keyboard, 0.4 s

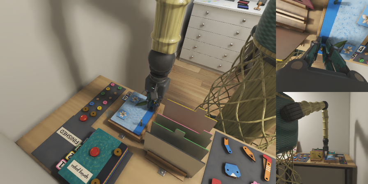R 84 501 409, 0 100 1, -85 0 52, 15. Base. Camera 1375, 2 72 69, 100 -3 0

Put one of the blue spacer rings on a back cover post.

> f7 z10
